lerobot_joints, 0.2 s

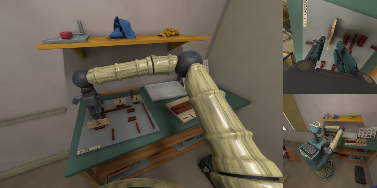R joints 111 1 84 101 -70 -81 -10, 533 282 1053, 0 0 -100, 96 29 0, 36. Torso joints 619. Base. Head 1 36. Camera 138 2 1484, 81 2 -58, 2 -100 0
{"j1.pos": 110.6, "j2.pos": 1.0, "j3.pos": 84.1, "j4.pos": 100.8, "j5.pos": -70.4, "j6.pos": -81.3, "j7.pos": -9.7, "grip.pos": 32, "t1.pos": 618.7, "forward.pos": 0.0, "left.pos": 0.0, "turn_left.pos": 0.0, "pan.pos": 1.2, "tilt.pos": 35.6}

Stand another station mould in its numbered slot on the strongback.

{"j1.pos": 109.5, "j2.pos": -0.5, "j3.pos": 83.3, "j4.pos": 100.5, "j5.pos": -71.8, "j6.pos": -79.8, "j7.pos": -10.0, "grip.pos": 32, "t1.pos": 618.3, "forward.pos": 0.0, "left.pos": 0.0, "turn_left.pos": 0.0, "pan.pos": 1.1, "tilt.pos": 35.6}
